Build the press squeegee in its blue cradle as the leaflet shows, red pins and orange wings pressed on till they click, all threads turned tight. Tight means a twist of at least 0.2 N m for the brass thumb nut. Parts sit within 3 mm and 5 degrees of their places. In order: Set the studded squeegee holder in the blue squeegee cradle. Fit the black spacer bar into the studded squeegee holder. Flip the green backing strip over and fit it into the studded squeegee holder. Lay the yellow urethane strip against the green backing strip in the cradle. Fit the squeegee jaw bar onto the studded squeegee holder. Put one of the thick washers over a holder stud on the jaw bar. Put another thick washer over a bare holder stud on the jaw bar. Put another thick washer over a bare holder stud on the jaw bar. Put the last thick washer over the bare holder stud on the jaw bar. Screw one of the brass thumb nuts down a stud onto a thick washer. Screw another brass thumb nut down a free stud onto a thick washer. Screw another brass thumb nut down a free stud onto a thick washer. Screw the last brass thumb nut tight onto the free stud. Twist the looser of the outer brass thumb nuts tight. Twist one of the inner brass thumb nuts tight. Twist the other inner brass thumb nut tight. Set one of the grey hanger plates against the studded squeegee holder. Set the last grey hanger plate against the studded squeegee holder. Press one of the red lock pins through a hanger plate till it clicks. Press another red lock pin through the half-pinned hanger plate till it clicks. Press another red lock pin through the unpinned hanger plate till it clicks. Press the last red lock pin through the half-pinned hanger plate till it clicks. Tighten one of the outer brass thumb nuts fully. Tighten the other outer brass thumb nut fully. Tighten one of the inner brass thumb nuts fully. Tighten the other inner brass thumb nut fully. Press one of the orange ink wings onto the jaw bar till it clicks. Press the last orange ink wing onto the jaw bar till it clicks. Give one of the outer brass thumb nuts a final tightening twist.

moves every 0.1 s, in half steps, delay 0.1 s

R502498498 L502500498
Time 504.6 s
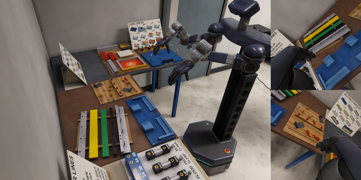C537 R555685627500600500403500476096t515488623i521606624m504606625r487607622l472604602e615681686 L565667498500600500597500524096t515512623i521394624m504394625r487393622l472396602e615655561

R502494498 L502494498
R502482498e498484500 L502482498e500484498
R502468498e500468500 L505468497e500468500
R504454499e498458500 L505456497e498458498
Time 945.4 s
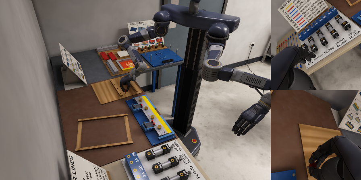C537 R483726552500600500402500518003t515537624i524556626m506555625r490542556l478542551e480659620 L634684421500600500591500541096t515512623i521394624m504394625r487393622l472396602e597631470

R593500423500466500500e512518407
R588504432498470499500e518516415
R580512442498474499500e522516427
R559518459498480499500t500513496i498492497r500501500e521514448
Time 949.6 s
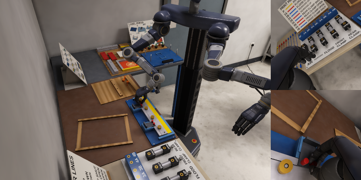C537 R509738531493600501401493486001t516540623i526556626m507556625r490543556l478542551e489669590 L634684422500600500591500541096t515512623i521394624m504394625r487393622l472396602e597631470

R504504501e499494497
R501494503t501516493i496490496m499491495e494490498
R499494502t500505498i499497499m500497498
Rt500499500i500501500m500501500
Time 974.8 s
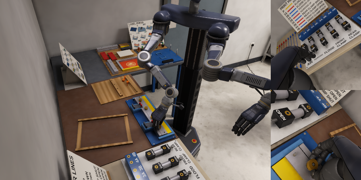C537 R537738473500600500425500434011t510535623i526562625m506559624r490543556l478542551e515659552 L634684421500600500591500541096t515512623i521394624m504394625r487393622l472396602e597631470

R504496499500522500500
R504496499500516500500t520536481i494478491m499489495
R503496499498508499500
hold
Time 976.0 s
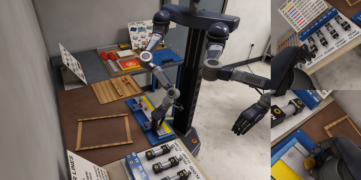C537 R536739475500600501417500444007t517535623i528564625m505551620r490543556l478542551e518659550 L633684422500600500591500541096t515512623i521394624m504394625r487393622l472396602e597631470

hold
Rt512531485i492475489
Rt506514495i495489497m500501501
Rt500499500i499500500
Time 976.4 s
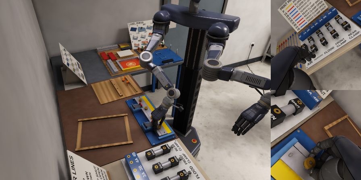C537 R536739475499600501417500444005t517535623i531563625m505548618r490543556l478542551e518659550 L633684422500600500591500541096t515512623i521394624m504394625r487393622l472396602e597631470

Rt500499500i499502500m500503501
Rt502498500i501503500m500504501
Rt503498500i500504500m500505501
Rt503491500i498509500m500516504r500499502l500499501
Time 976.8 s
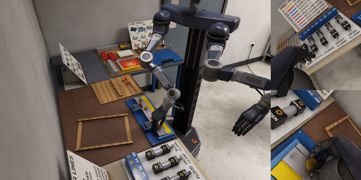C537 R537739474500600501417500444012t514531624i529567626m505550619r490543556l478542551e518659550 L634684421500600500591500542096t515512623i521394624m504394625r487393622l472396602e597631470

Rt502488500i497507500m501523506r500498506l500500503
Rt500491500i496502500m502527506r500499504l500499503
Rt499497501m502517504r500497504l501498506
Rm501502501r500498504
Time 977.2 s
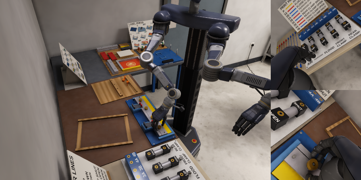C537 R538738473500600500418500443038t516521624i525573626m506574625r490542560l478541554e519659549 L634684421500600500591500542096t515512623i521394624m504394625r487393622l472396602e597631470

Rt499501500i499499500m500496500l500500503
Rm499495500l500500502
Rr500500502
Rm500499500
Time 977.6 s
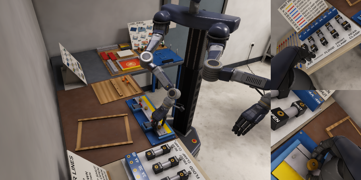C537 R538738473500600500418500443036t515522624i524572626m506573625r490539564l478540559e518659550 L634684421500600500591500541096t515512623i521394624m504394625r487393622l472396602e597631470

Rr500501501
Rr500501501
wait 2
R499500504500502500500
hold
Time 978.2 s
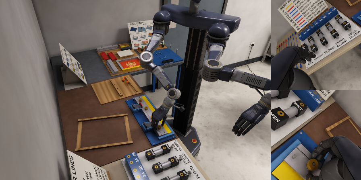C537 R538738473500600500418500443035t515522624i524572626m507572625r490540566l478539559e518659550 L634684421500600500591500541096t515512623i521394624m504394625r487393622l472396602e597631470

hold
R501480503
R502466501498498499500i500499500
R502470501500488500500t500506499i500496499m500497499r500500499
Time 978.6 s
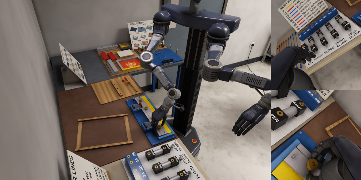C537 R538738473500600501417500444035t515522624i524572626m507572625r490540566l478539559e518658550 L634684421500600500591500541096t515512623i521394624m504394625r487393622l472396602e597631470

R501484503500474500500t500501500i500499500m500499500r499500500
R499490504500462500500t500507499i499496499m500496499r500500499
R499494504500454500500t500498501i500502501m500501501r500500501e459488519
R501496503498450499500i500502500
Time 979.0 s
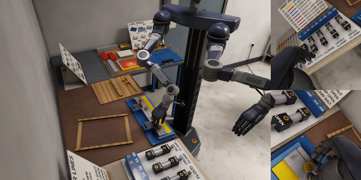C537 R538733473500600500428500430030t515525624i524569625m506570625r490540566l478539559e512657552 L634684421500600500591500541096t515512623i521394624m504394625r487393622l472396602e597631470

R501498503498448499500
R501498504500454500500e468490518
R501498504500462500500
R501500503500470500500
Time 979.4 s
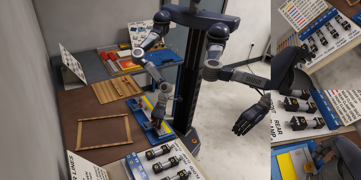C537 R538733473500600500459500409033t515523625i524571625m507571626r490540566l478539559e503654556 L634684421500600500591500541096t515512623i521394624m504394625r487393622l472396602e597631470

R499502502500480500500
R499502502498490499500
R499500504
hold
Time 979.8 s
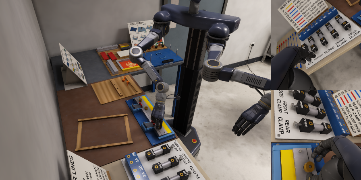C537 R538733472499600500475500403033t515523625i524571625m507571626r490540566l478539559e501653558 L634684421500600500591500541096t515512623i521394624m504394625r487393622l472396602e597631470

hold
R501508503
R499520502503502499500
R499522504
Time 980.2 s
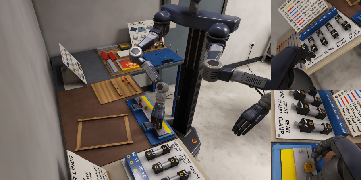C537 R538734473500600499475499403033t515523625i524571625m507571626r490540566l478539559e501654559 L634684421500600500591500541096t515512623i521394624m504394625r487393622l472396602e597631470

R499520504e508504496
hold
R499502502
hold
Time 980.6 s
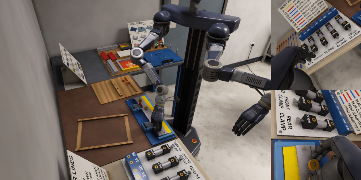C537 R538738473500600501474501403033t515523625i524571625m507571626r490540566l478539559e502655558 L634684421500600500591500541096t515512623i521394624m504394625r487393622l472396602e597631470

Rt500506500i500496500m500494500
hold
Ri500496500m500494499
Rt500505499i500496500m500494499
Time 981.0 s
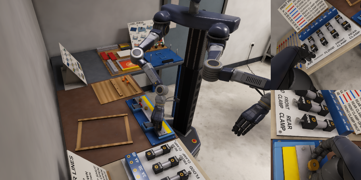C537 R538738473500600501474501403024t515528625i524568625m507566626r490540566l478539559e503655558 L634684421500600500591500541096t515512623i521394624m504394625r487393622l472396602e597631470

Rt500504500i500496500m500499500
Rt500504500i500498500
Rt500504498i499497499m500496498r500500499
Rt502517493i499491497m499489495r500500497l501500498
Rt503525490i498487496m499485494
Rt502523491i498487496m499487495r500500497l501500497
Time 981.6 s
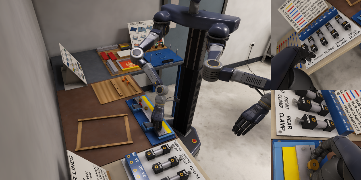C537 R538738473500600501474501403018t515532624i524565625m506564625r490540565l479539559e503655558 L634684421500600500591500541096t515512623i521394624m504394625r487393622l472396602e597631470

R501496504500508500500r500500497
R501498504500524500500r500500497l500500498
R501498504500534500500r500500497l500500498
R501498504500536500500t504526490i498486496m500486494r500500497l500501498
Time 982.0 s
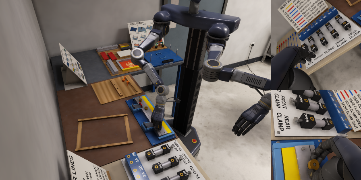C537 R538739473500600501466501406016t514533623i524565625m506563625r490540562l479539556e504656557 L634684421500600500591500541096t515512623i521394624m504394625r487393622l472396602e597631470

R501498504500536500500t506529488i497484495m500484493l500501498
R499498504500538500500t508532485i497482494m500483492r500501497l500501498e531502479
R501498504500538500500m499482491l500501498
R501498504502538501500t510532485l500501498
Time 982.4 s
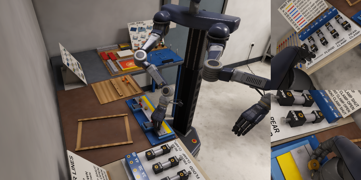C537 R538738472501600500445501417015t511534623i524564625m507563625r490540559l479540553e509658554 L634684421500600500591500542096t515512623i521394624m504394625r487393622l472396602e597631470

R501498504502528501500t512532485i497484494r500501499
R500498506500514500500
Rt515532485m498481491r499501499
hold
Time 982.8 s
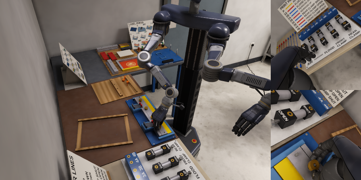C537 R538738472501600500427501432014t508534623i524562625m507564625r490541557l478541551e514659552 L634684421500600501591500542096t515512623i521394624m504394625r487393622l472396602e597631470

hold
R501498504500510500500t516532484r500502499
R502498501500518500500i496481493m500487494
R502496501500522500500
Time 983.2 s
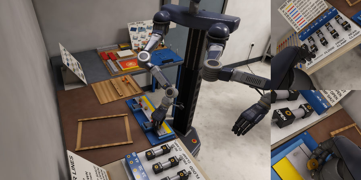C537 R538739473501600500425501434012t511535623i525564625m505559624r490542556l478541551e515659552 L633684422500600500591500541096t515512623i521394624m504394625r487393622l472396602e597631470

R502496501500520500500
R502498501500512500500
Rt516531485i496480492m501488494
hold
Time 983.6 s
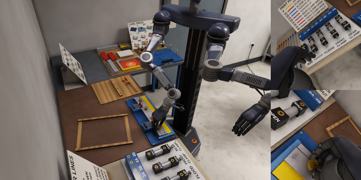C537 R538739473500600500417500444011t509535622i525564625m505559624r490543556l478541551e519660550 L634684421500600500591500541096t515512623i521394624m504394625r487393622l472396602e597631470

Rt518531485
Rt514524490i496484494m500491496
Rt505509498i498495499m499497499
Rt499499500i500501500m499501500
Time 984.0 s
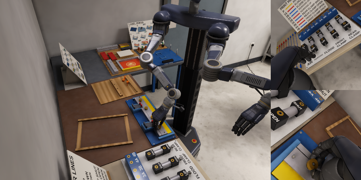C537 R538739473500600500417500444012t510535623i525564625m506559624r490543556l478541551e519660550 L634684421500600500591500541096t515512623i521394624m504394625r487393622l472396602e597631470

Rt500498500i500502500m500502500
Rt501497500i500503500m500503500
Rt501496500i500504500m500504500
Rt504489501i499509500m501510501r500498504l500500503
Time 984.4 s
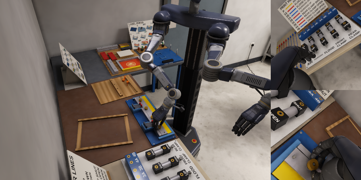C537 R538739473500600500417501444018t509532623i525567626m505562624r490543556l478541551e519660550 L634684421500600500591500542096t515512623i521394624m504394625r487393622l472396602e597631470

Rt505490501i499506500m501511501r500499503l500499503
Rt504493501i499502500r500498507l501498506
Rt503498501m500502500r500499504l500499503
Rm500499500r500500504l500500503
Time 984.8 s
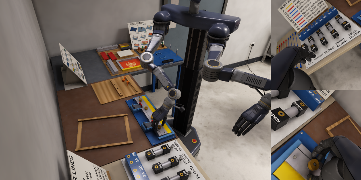C537 R538739473501600500417501444037t514522624i524573626m506574625r490541561l478540556e519660550 L634684421500600500591500542096t515512623i521394624m504394625r487393622l472396602e597631470

Rr500500502l500500502
Rr500500502
Rr500500502
Rr500500502l501500501
R499496502r500499501
R499482502r500499501
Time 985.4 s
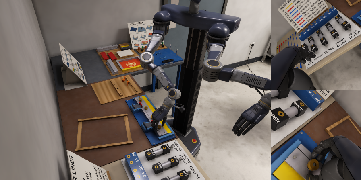C537 R538738473501600500417501444035t515522625i524572626m506572625r490541565l478540558e519660550 L634684421500600500591500541096t515512623i521394624m504394625r487393622l472396602e597631470

R498468506t500501500i499499500l500499501
R492470523500496500500m500499500e469484508
R485480543500490500500i500499500e450488522
R475488563500484500500i500499500e432496542
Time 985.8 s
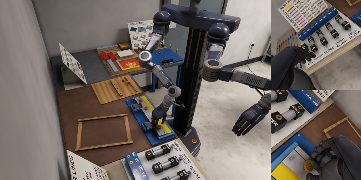C537 R537734474500600500418501443034t515522625i523572626m506572625r490540566l479539560e515657551 L634684421500600501591500541096t515512623i521394624m504394625r487393622l472396602e597631470

R469492576500482500500e425502556
R469494576500482500500e433502557
R475498565500484500500e446498551
R483504547500490500500e466498535
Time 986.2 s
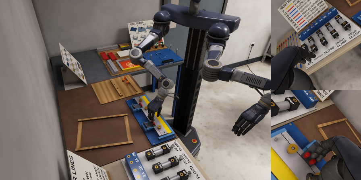C537 R531732489500600500426500433033t515523625i524571626m506571625r490540566l478539560e499657562 L634684421500600500591500541096t515512623i521394624m504394625r487393622l472396602e597631470

R490508528500494500500
R497506514
hold
hold
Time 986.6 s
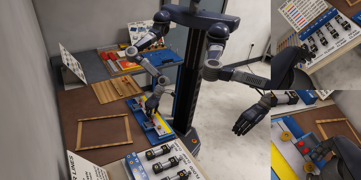C537 R528733495500600500429500429033t515523625i524571626m506571625r490540566l478539560e494657568 L634684421500600500591500542096t515512623i521394624m504394625r487393622l472396602e597631470

hold
R499510504
R497520503
R499524502
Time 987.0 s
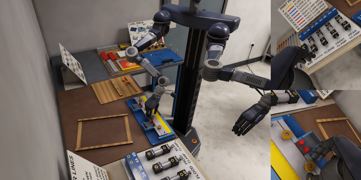C537 R528735496500600500429500429033t515523625i524571626m506571625r490540566l478539560e494658568 L634684421500600500591500541096t515512623i521394624m504394625r487393622l472396602e597631470

R497520501502500501500
R499512502
hold
hold
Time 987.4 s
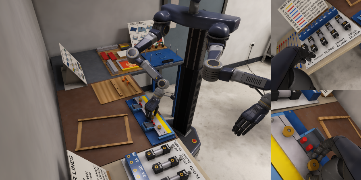C537 R528739496500600501429501429033t515523625i524571626m506571625r490540566l478539560e496660568 L634684421500600500591500541096t515512623i521394624m504394625r487393622l472396602e597631470

Rt500504500i500495500m500496500
Rt500505500m500495500
Rt500505500i500494500m500495500
Rt500505500i500494500m500495500
Rt500505500i500499500m500495500
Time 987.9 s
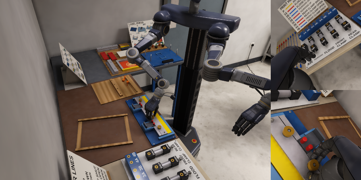C537 R528738495500600501429501429024t515527625i524566626m506567625r490540566l478539560e496660568 L634684421500600500591500541096t515512623i521394624m504394625r487393622l472396602e597631470

Rt500504500m500495500
Rt500499500m500495500
Rt501508497i499493498m500497498
Rt502522492i498486496m500491495r500500497l501501498
Rt503527490i498484495m500488494
R501498504498502499500r500500497l501500497
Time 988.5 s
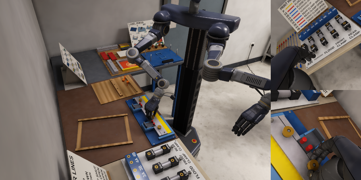C537 R528739495500600501429501429017t515531624i524564625m506562625r490540565l479539559e496660568 L634684421500600500591500541096t515512623i521394624m504394625r487393622l472396602e597631470

R501498503498516499500r500500497l501500497
R501498503500530500500r500500497e522508480
R501498503500534500500t504526490r500500497l500500498
R501498503500536500500t505528489i497484495m499487494r500500497l500500498
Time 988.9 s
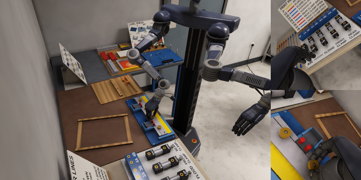C537 R528739495500600501422500438016t514532624i524563625m507562625r490540561l479539556e498661566 L634684421500600500591500541096t515512623i521394624m504394625r487393622l472396602e597631470

R501498504500538500500t507531486i497483494m498484492l500500498
R501498504500538500500t509535483i497482493m498482491r500501497l500501498
R501498504501536503500t511535484l500501498e531504477
R501498504501534503500t512534484
